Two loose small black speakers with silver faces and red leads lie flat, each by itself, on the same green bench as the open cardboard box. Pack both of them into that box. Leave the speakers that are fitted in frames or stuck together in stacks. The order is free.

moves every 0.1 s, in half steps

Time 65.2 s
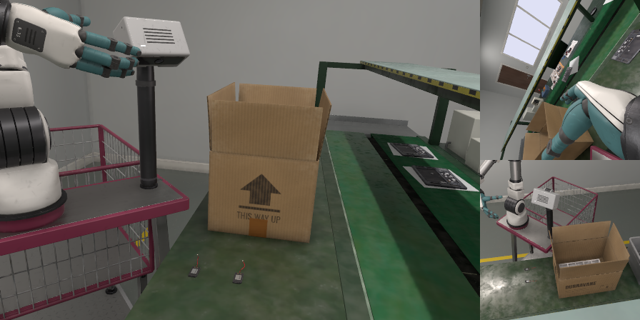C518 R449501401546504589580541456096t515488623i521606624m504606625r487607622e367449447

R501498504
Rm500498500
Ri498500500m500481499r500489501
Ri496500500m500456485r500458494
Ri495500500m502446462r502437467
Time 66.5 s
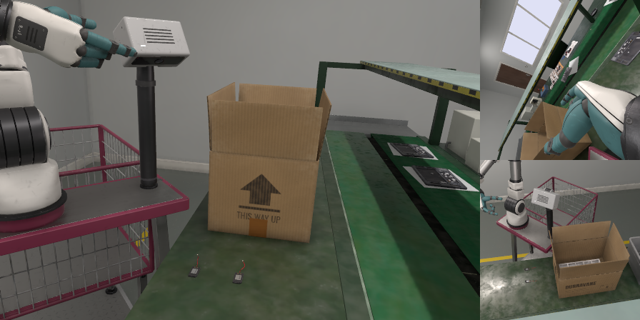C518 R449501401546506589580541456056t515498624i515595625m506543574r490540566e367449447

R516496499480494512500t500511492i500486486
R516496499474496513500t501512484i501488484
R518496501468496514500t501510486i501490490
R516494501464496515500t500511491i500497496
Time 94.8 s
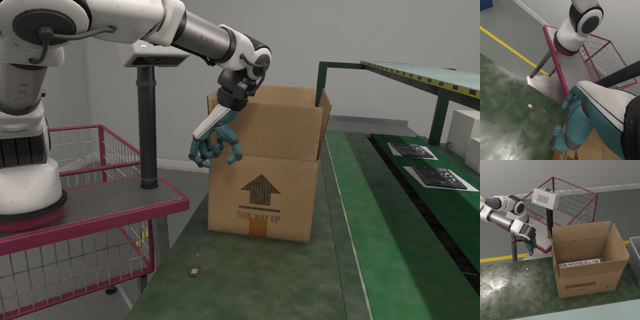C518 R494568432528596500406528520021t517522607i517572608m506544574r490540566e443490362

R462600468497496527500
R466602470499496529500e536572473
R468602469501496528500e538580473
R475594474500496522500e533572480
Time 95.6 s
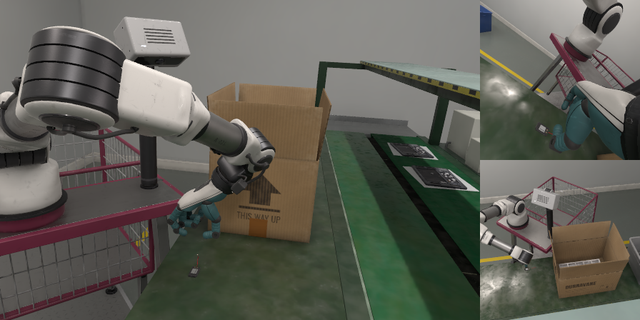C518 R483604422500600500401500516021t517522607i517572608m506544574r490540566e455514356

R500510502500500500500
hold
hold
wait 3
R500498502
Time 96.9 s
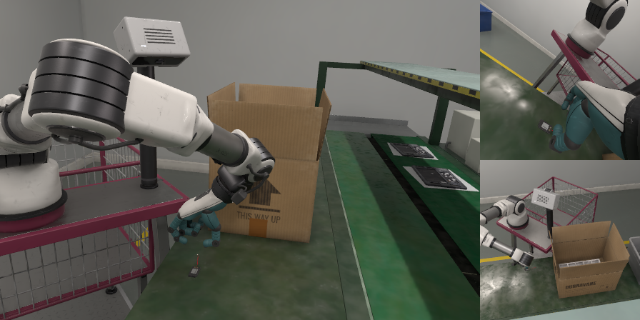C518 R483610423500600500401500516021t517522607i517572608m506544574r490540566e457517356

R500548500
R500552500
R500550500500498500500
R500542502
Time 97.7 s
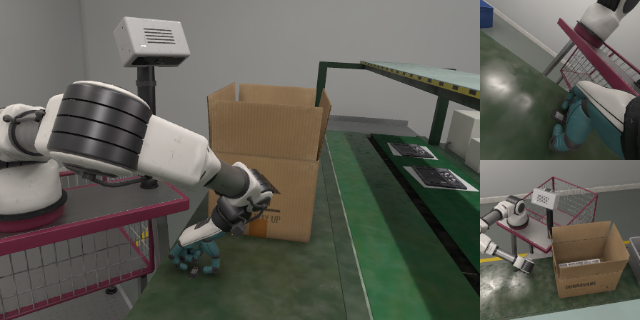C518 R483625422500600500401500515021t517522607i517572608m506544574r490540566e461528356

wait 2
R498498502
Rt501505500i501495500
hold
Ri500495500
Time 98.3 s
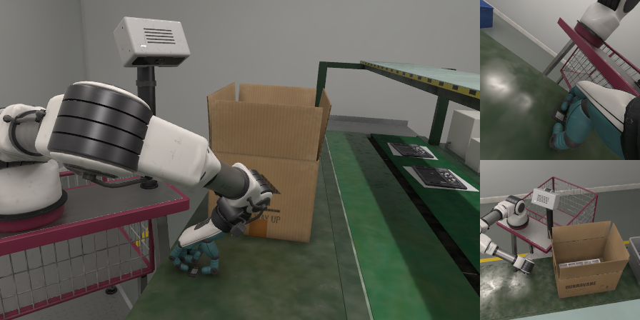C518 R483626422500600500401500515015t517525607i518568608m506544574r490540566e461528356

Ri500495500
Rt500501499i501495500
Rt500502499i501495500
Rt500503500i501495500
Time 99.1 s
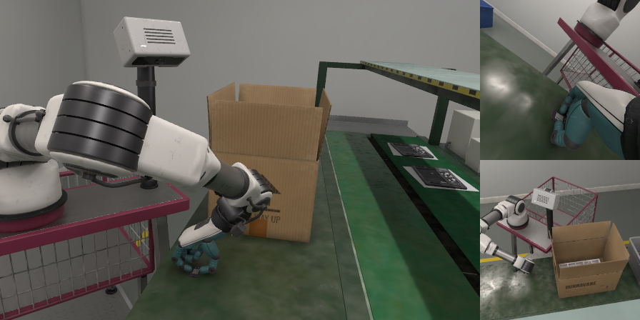C518 R483626422500600500401500515008t518530606i518561608m506544574r490540566e461528356

Ri501496498
Rt500503499i501495498m500500497r500500497
Rm500500497r500500497
Rm500500497
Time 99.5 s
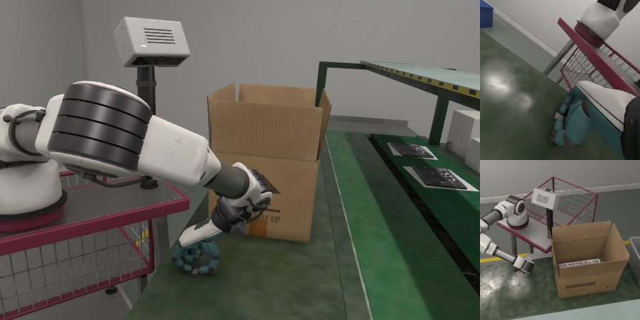C518 R483625422500600500401500515007t518530607i518561608m507544570r490540562e461528356

R498496502m500500497r500500497
R498492502
R500484500m500500497r500501498
R500480500
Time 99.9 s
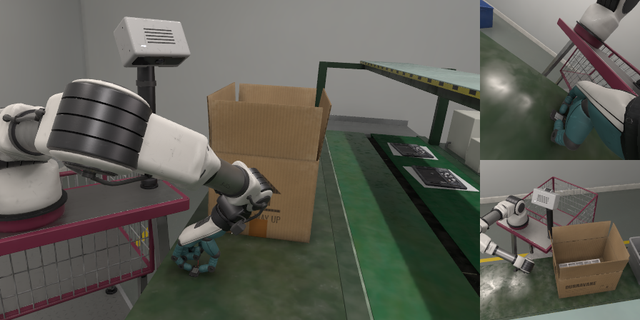C518 R483625422500600500401500515007t518530607i518561608m507544567r490540559e461527356

R500476500
R500464502m500501499r500501499
R500448502500502498500
R502428502501504494500
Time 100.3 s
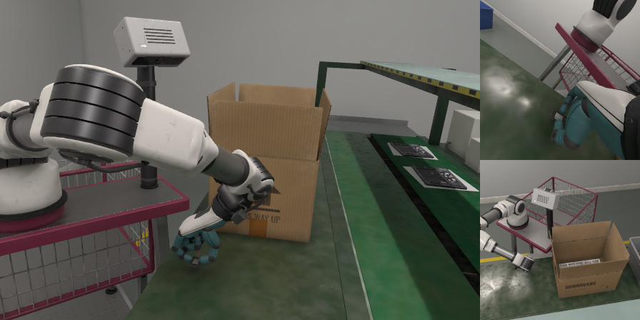C518 R483617422500600500401500516007t518530607i518561608m507545564r490542557e459522356

R507412503500504488500
R511396504501508482500e450428493
R515386505502512475500e440420493
R516382507501514473500e432420494
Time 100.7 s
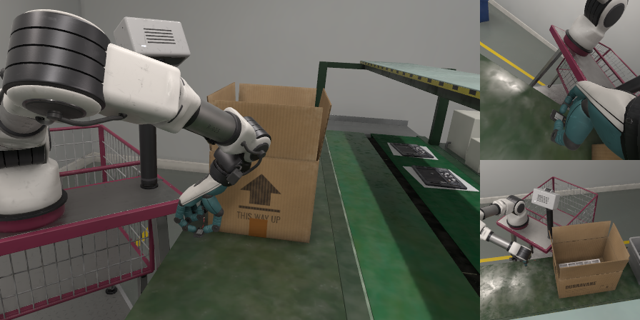C518 R486597423513599500403513521008t518530607i518561608m507545564r490542557e449507354

R516382511501516473500
R515384514504518477500
R513384516507518481500
R512382520508520486500
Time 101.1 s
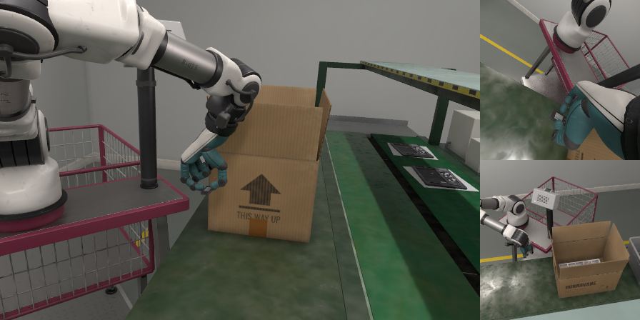C518 R489576425528596500409527532008t518530607i518561608m507545564r490542557e436492355

R511384525508522490500
R509386529511524494500
R510386533511524496500e472470513
R511388541514526499500
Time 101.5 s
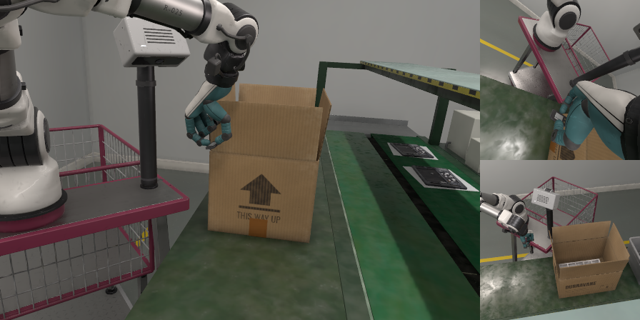C518 R492550430535594501418530549008t518530607i518561608m507545564r490542557e427483358

R515390552516526501500
R520402564519526503500
R524414577519528503500
R532432590521528504500
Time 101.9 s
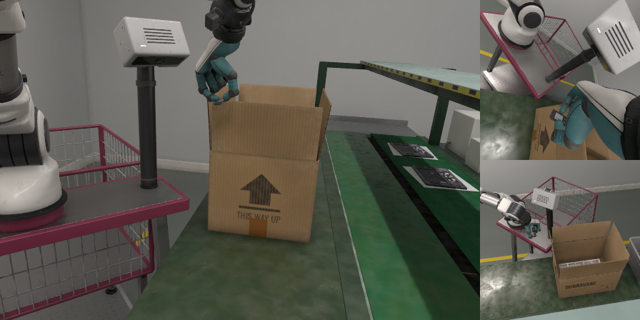C518 R495529443534594506429522567008t518530607i518561608m507545564r490542557e427477364

R538452599519526505500
R543474606519524503500
R542492608516522501500
R540508598514518501500
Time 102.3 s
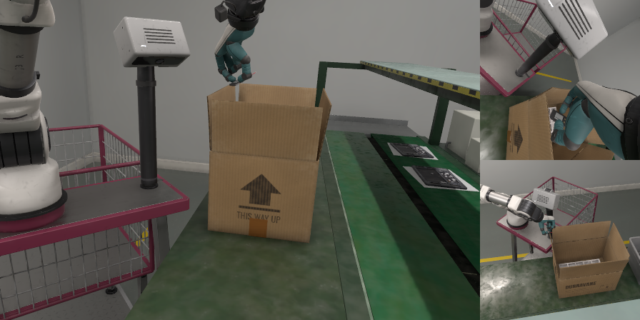C518 R503523464533594512441511580008t518530607i518561608m507545564r490542557e436475374

R536516587512516500500
R528520566508512501500
R519518549506508499500t499503497i501495498
R511510526502504500500
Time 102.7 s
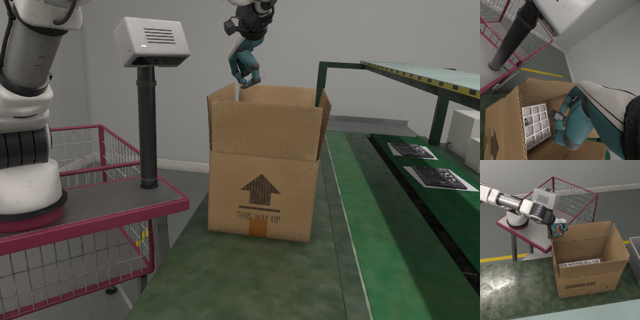C518 R510527478533593514449505586007t518531607i518561608m507545564r490542557e443475381

hold
hold
hold
R502514510500504500500
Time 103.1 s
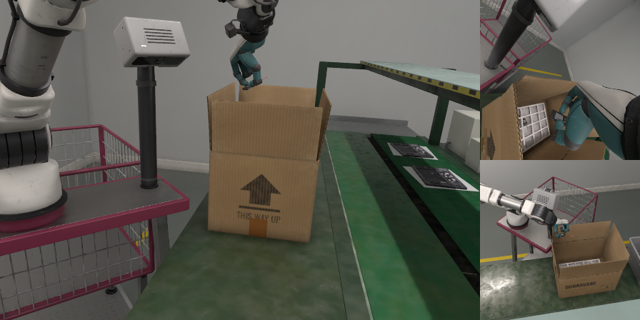C518 R510527479534593514449505586007t517531607i518561609m507545564r490542557e444475382

R506532521498508502500
R512552534495514505500
R516566542493516505500
R517582550489520506500
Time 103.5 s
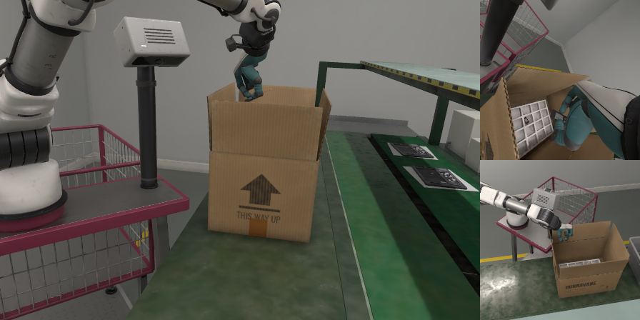C518 R513537485532594509457506590007t517531607i518561609m507545564r490542557e448475387

R518590554487522506500
R520594553485522507500
R519598549483522507500
R519600537479522506500
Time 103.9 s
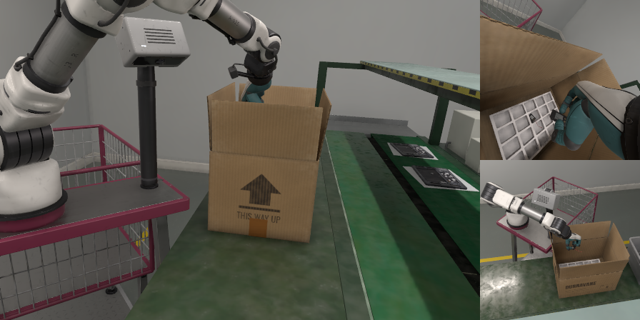C518 R517557494526596494470514595007t517531607i518561609m507545564r490542557e457475402

R517602529474522505500
R516608520472520505500
R510608512472518505500
R505608505472516505500
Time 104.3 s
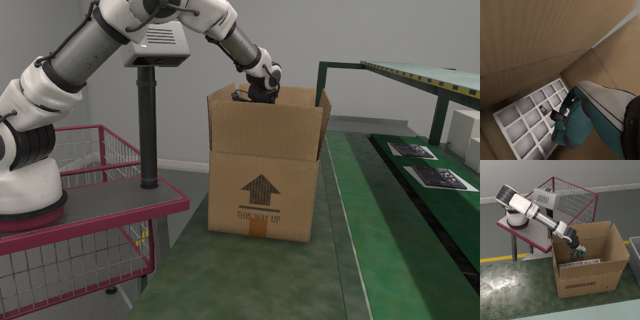C518 R520579498520594473483530594007t517531607i518561609m507545564r490542557e464479420

R501608504472516503500
R496596501476512500500
R494584501480508500500
R496568501486506501500
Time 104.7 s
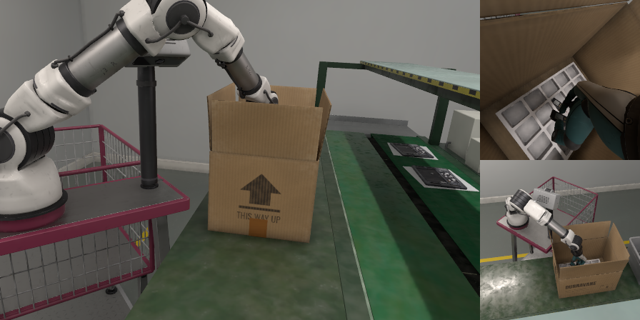C518 R520598497515589457490545589007t517531607i518561609m507545564r490542557e470486436

R496554501
R496540501496502501500
R498530500
R498524502
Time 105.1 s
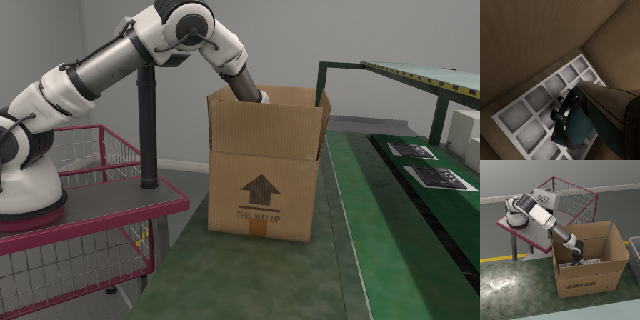C518 R520610497513587452492550586007t517531607i518561609m507545564r490542557e474491440

R498516498
R498508500
R498500500
hold
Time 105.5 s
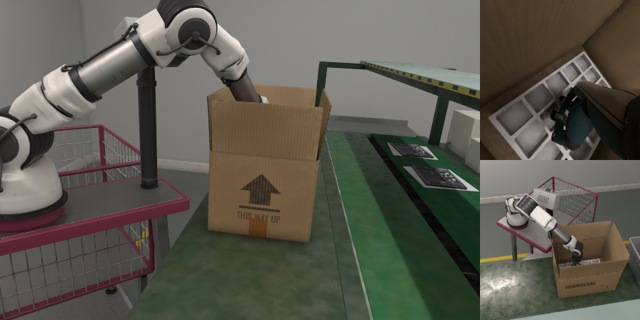C518 R520612497513587452492550586007t517531607i518561609m507545564r490542557e474492441

hold
hold
Rt500502499i500496498
Rt500501499i500498499
Rt500499500i500501500
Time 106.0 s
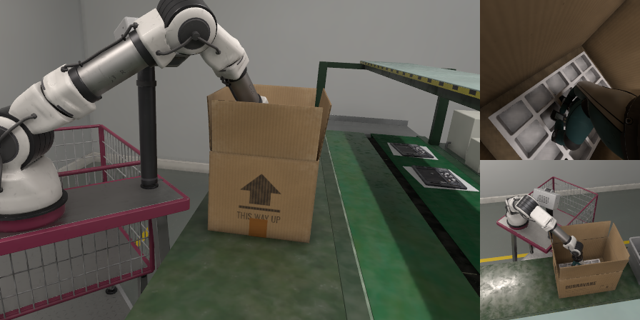C518 R520612497513587452492549587007t517531607i518562609m507545564r490542557e474492441

Rt500496500i500503500
Rt500494500i500506500
Rt499493500i499509499m500499504r500499504
Rm500499507r500499505
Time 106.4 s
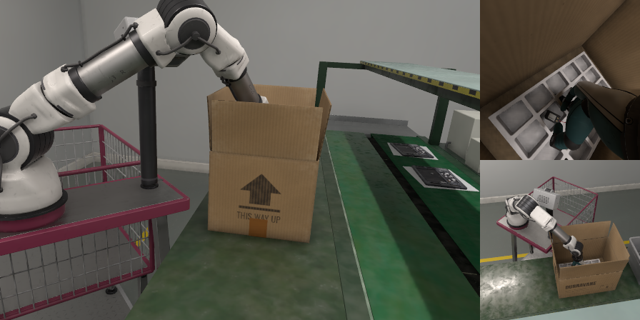C518 R520612497513587452492549587018t517524607i518569608m507544567r490541559e474492441

Rt500498500m500499507r500498506
Rm500500505r500499505
R498494500m500500503
R498490500
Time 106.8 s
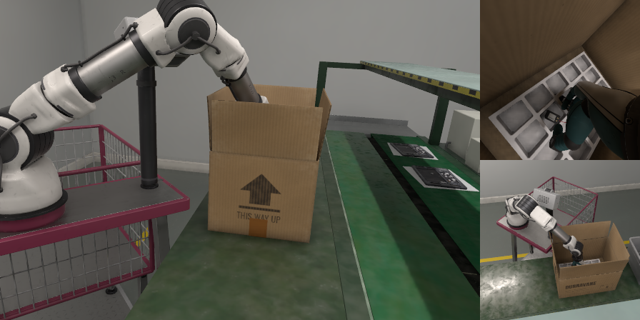C518 R520612497513587452492549587020t517523607i517571608m507544573r490540565e474492441

R498480500r500500501
R498474500m500500501
R498478500
hold
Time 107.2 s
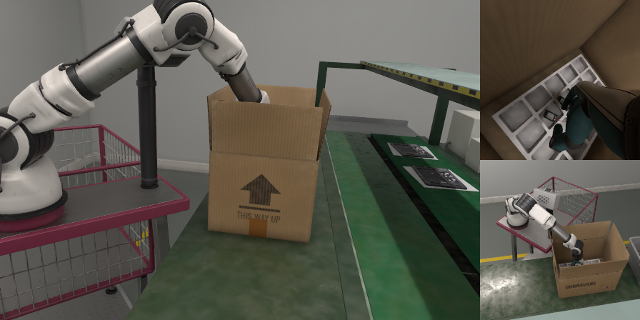C518 R520608497513587452492549587020t517523607i517571608m507544574r490540566e473490440

hold
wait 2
R498482500t499495500i499506500
R498462502502500498500t498488509i498515513
R499438508506498497500t499482516i498525518
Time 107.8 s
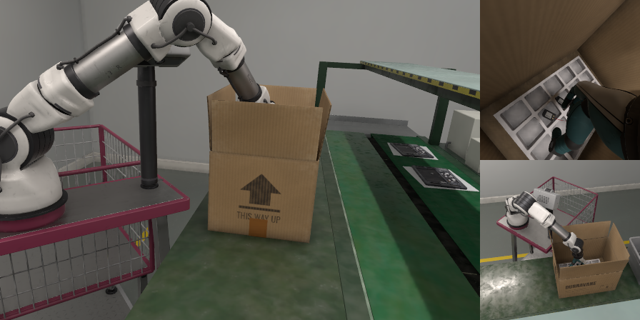C518 R520604497514587452492549587034t516514613i515584618m507544574r490540566e472488439

R502424514509498496500t498473514i500523512
R509406525515496495500t501479507
R513396538523494494500t501487501i501506499
R517398550531492492500t500496500
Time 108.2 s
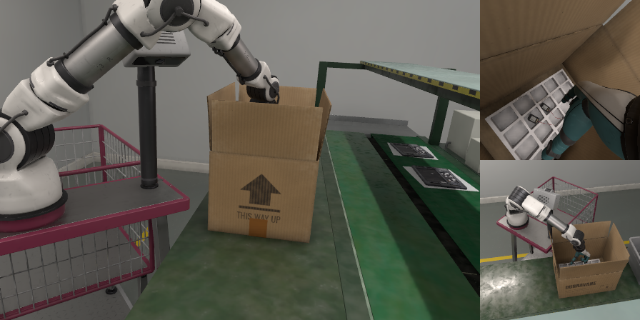C518 R522585504519592465491537592069t516489623i516603624m507544574r490540566e467481433

R520404555535492490500t499499500
R521404561539492489500t499500500
R519408560537492489500
R519406558537494489500
